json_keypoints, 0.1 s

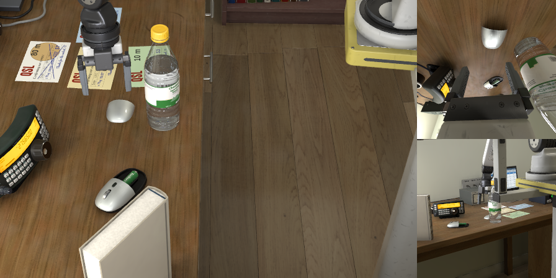R 607 -1 83, -5 17 -98, -96 -29 0, 68. Camera 299 978 907, 8 -72 -69, -99 -13 1
{"arm": {"points": [612.4, -21.2, 201.4, 648.7, 11.9, 83.4, 564.4, -13.5, 83.2]}}

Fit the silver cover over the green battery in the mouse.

{"arm": {"points": [601.5, -51.8, 171.0, 641.8, -22.9, 53.2, 554.6, -34.8, 53.3]}}
